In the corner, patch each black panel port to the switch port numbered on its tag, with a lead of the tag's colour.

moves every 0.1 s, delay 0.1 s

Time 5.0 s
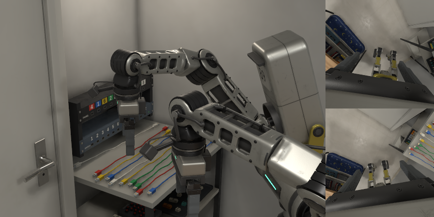C521 R482632526500600500484500599110e531594577 L517636460500600500484500599110e568596416

B527498432
R501500501 L500500501 B530498426
B532498422
B533498420
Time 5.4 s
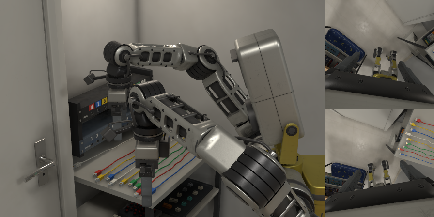C521 R474632551500600500506500600110e533594589 L494636479500600500506500600110e537596423

B533498419
B532497419
B532497420
B531498424
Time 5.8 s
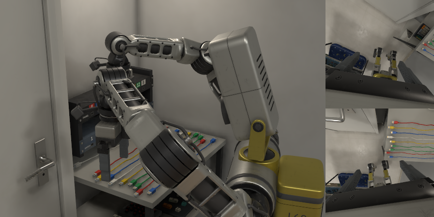C521 R472632580500600500530500595110e539594603 L474636505501600500529500596110e503596441

B529498428
B527498434
B524498440
B521499448
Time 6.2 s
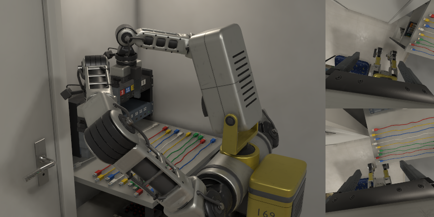C521 R476632603500600500548500588110e546594613 L463636529501600500547500588110e477596463

B517500457
B513500467
R499500499 B509500478
L500499499 B505500488
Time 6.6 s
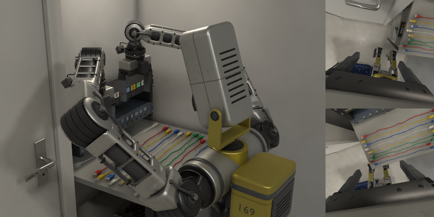C521 R482632621500600500561500579110e552594619 L457636550501600500560500580110e463596479

L500500498
hold
R500499499
hold
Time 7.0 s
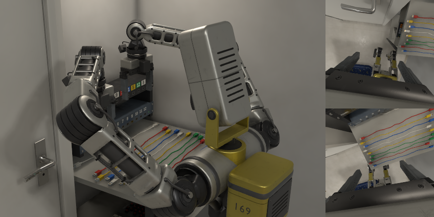C521 R483632623500600500562500578110e553594620 L457636552500600500562500578110e461596481

hold
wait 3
R499501499499502501500
R497501497498505502500
R495502495497507503500
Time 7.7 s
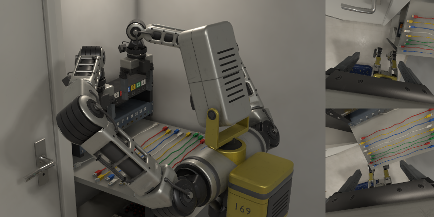C521 R482632622499600500563501578110e553594619 L457636552500600500562500578110e461596481

R494503493496509504500
R493503491494511505500
R492502490493513506500
R491502488491516507500
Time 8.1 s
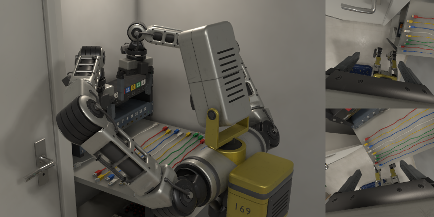C521 R480633619494600494572509568110e554594621 L457636552500600500562500578110e461596481

R490501486489519507500
R489500484487521506500
R488499483485522506500
R488498481483524505500
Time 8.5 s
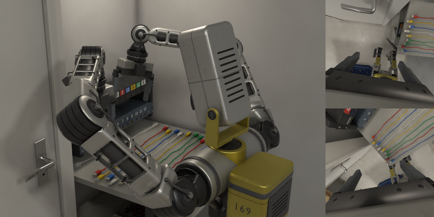C521 R476634614481597482586525544110e557595623 L457636552500600500562500578110e461596481

R488496480480526504500
R488493479478528503500
R489491479475529502500
R489488479473529500500e512505510
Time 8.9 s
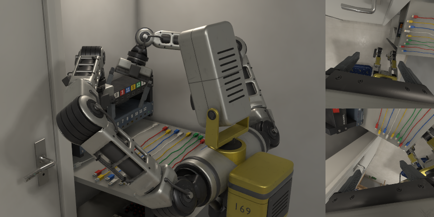C521 R471633606468589468593536507110e561595625 L457636552500600500562500578110e461596481

R490486480470530498500
R491484481468530497500
R492482483466529495500e514505508
R493481485463528493500e512507509
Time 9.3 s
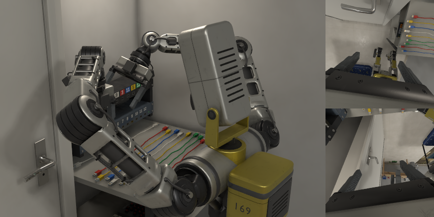C521 R466626596449570450582522447110e566597629 L457636552500600500562500578110e461596481

R494481487461528491500e513507509
R495479490460527490500e513506508
R497478493459525489500e513506508
R498480496458523488500e513506507
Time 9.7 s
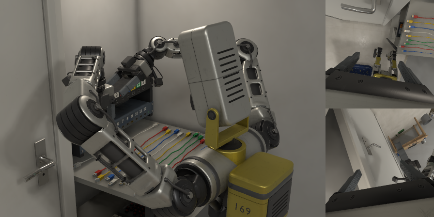C521 R464618591433547442552474419110e571599632 L457636552500600500562500578110e461596481

R499481499457521487500e512506507
R499482501458519487500e512507506
R500484503458517488500e512507506
R501486505459516488500e512507506
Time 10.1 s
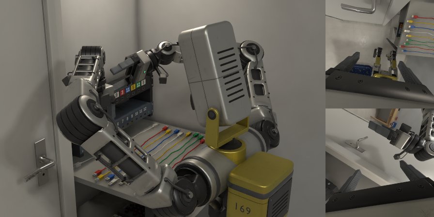C521 R463610590422525443518421441110e577602635 L457636552500600500562500578110e461596481

R502488508460515488500e512506506
R503490509461513488500e511506505
R504492510463511489500
R504494510465510491500
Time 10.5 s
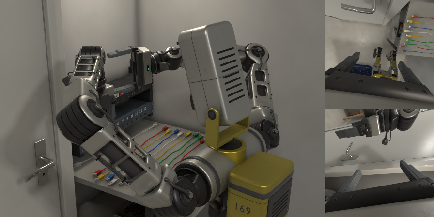C521 R464605592414510451496401488110e582604638 L457636552500600500562500578110e461596481

R504497510468509492500
R503498510471508492500
R503499509474507493500
R504500508477506494500
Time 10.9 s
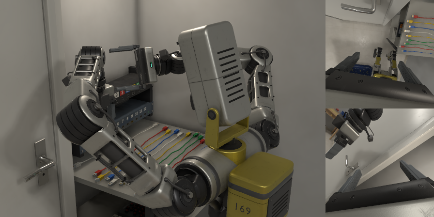C521 R466602597407500463483411543110e585607639 L457636552500600500562500578110e461596481

R504501507480505496500e506504502
R503500506483505497500e505502501
R502500505486504497500
R502501503490502497500
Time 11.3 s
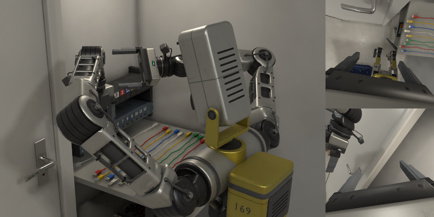C521 R467603600405496470482428567110e588608640 L457636552500600500562500578110e461596481

R501501502494501499500
R501500501497501500500
R500500501
hold
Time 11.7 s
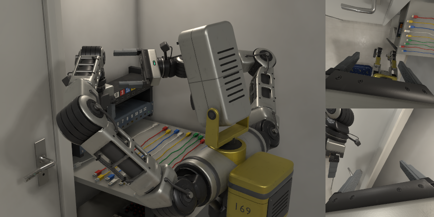C521 R468603601404495474482438577110e588609640 L457636552500600500562500578110e461596481

hold
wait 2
R499499502498501500500
R499496507495503501500
R498494513492506502500e497510507
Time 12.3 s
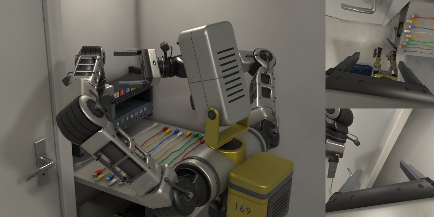C521 R467603602403495474483439577110e588609640 L457636552500600500562500578110e461596481

R498494520488510502500e496516510
R499496526485513502500e495519511
R502499533483515500500e496523512
R505504541482517498500e497526513
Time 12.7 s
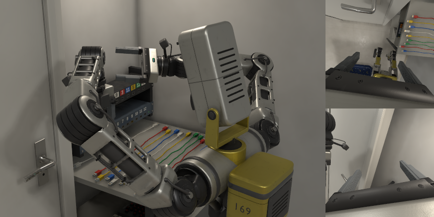C521 R467600610401490489495453588110e587615644 L457636552500600500562500578110e461596481

R509513546481519495500e499529513
R514522548480520492500e500529511
R520530547480520489500e502529509
R525537544481519486500e505529508
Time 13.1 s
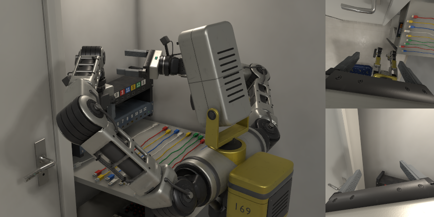C521 R470605628402498518518478596110e586627649 L457636552500600500562500578110e461596481

R530541540482517484500e507529506
R532542533484515483500e508525504
R533541526486513483500e507521502
R532537519488511484500e507517501
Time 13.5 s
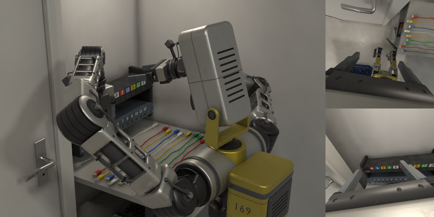C521 R480620644410523537537495593110e589639652 L457636552500600500562500578110e461596481

R530531513490508486500e507514500
R524523508493505489500e505512500
R517516505495504492500e502508500
R509509503497502495500
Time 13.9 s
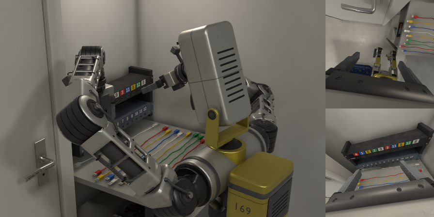C521 R495636652425550543550500587110e593645652 L457636552500600500562500578110e461596481

hold
hold
hold
hold
R500500500
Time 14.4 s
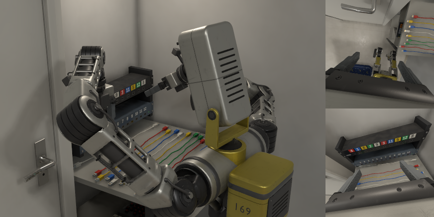C521 R497638653428554543551500586110e593646652 L457636552500600500562500578110e461596481

L501502502500502500500
L504506507502508500500
L507512512503515501500
L510516517504521501500
L513519520505525501500
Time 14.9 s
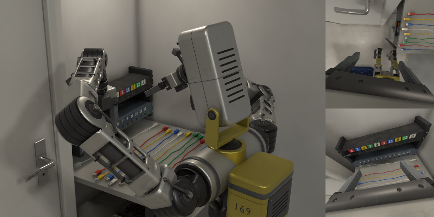C521 R497638653428554543551500586110e593646652 L458638554500600502568499573110e460597482

L513521522505527501500e492506510
L513521522505527501500e492506512
L513521522506527501500e491508513
L514521522506527500500e491510513
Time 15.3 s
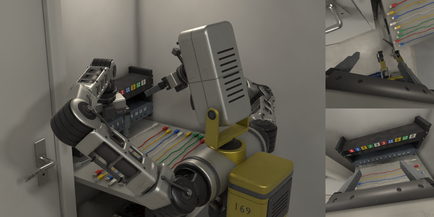C521 R497638653428554543551500586110e593646652 L464647564500600509592496539110e456600487

L513520522506527501500
L513520522505527501500
L513521522505527501500
L513521521505527501500
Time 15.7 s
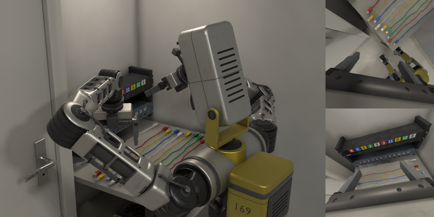C521 R497638653428554543552500586110e593646652 L470656573505599516600496499110e452604494

L513521521506527501500e493513518
L513519520505525500500e495512517
L510516517504520500500e496511515
L507511513503515500500
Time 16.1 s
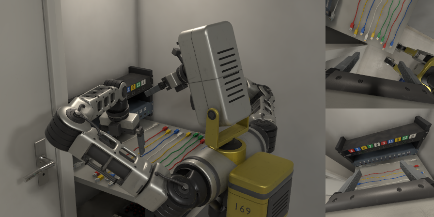C521 R497638653428554543551500586110e593646652 L474664581510597521593498465110e449610502

L504505506502508501500
hold
L500500500
hold
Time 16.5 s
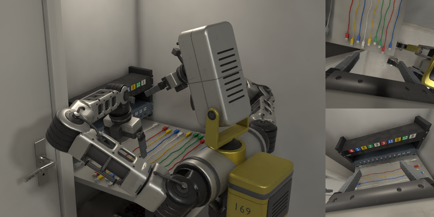C521 R497638653428554543551500586110e593646652 L477668586513597522585500448110e448612505

R500502503500502499460 L497502502500499500460
R501507511499508498460 L489508508499499500460
R502513520498514497460 L479516517498499501460
R503520530496520495460 L470523525497498502460
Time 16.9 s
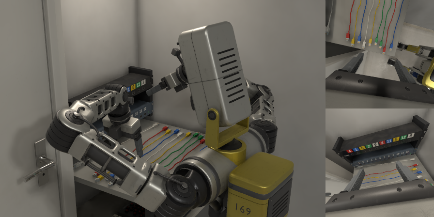C521 R497638653430555545554500584089e592646652 L476668586513597522586500449089e447613506

R504524537494524494460 L464527530496498502460e501516530
R504526539494526495485 L461529532496498502484e504517533
R504526539494526495500 L460530532496498503500e506520535
R504525538493526496500 L461529532496498503500e509524538
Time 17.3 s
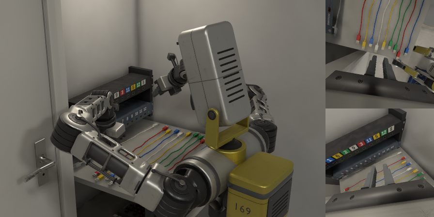C521 R498647667450563559576500564020e585647653 L463678597511598517587499451019e448620518

R504525538493526497500 L463527530497498503500e511525536
R505527538494526497500 L471522524498498502500
R505529537494526498500 L480515517498499502500
R505533535495527499500 L490506509
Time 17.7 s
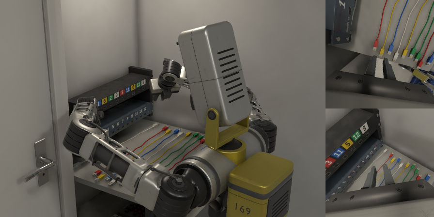C521 R500660685482572567597500526020e576649653 L446691611507599511588499453019e452631533

R505536534497527500500 L497501503
R505540532498527500500
R505542530499527501500 L500500500
R505544529500526501500e470510492
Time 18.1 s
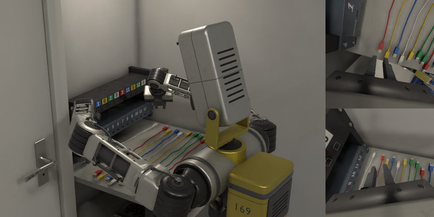C521 R502675700510577564599499486020e565653652 L443693613506599510589500453019e453633536

R504542527501524500500e465507489
R503533522501519500500
R501523514500513501500
R501510507500506501500
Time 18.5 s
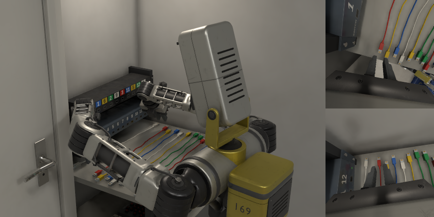C521 R504691710530576557589499455020e550657647 L443693613505599511589500454019e453633536

R500503502
hold
R499500500500500500500
hold
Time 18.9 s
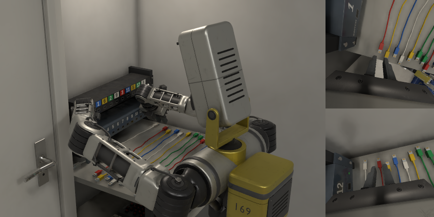C521 R504695713534577555585499448020e547657645 L443693613506599511589500454019e453633536

hold
R503512507 L500510501500499500500
R505524513501499501500 L500520502
R505526513 L500526503
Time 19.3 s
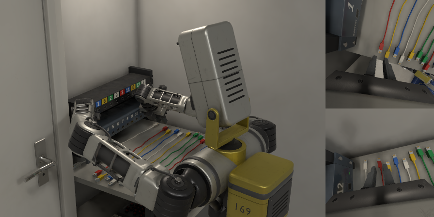C521 R504696714534577555585500448020e546657645 L443694613505599511589500454019e453634536

R504519509 L500525503501500500500
R502510504 L501519502
L500513501
L500506500e501499502
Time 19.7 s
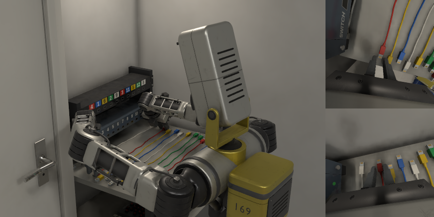C521 R506705718533576555585500448020e546661644 L443704614506599511589500454019e453639538

Le501497501
hold
R500500500500500500480 L500500500500500500481
hold
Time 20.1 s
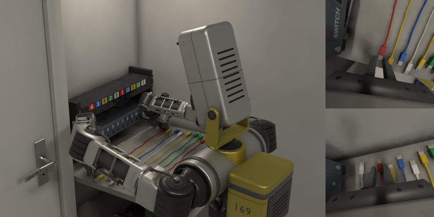C521 R506705718533576555586501448020e546661644 L443706614506599511589500454019e453639538

hold
hold
hold
hold
R502487498 L503486499
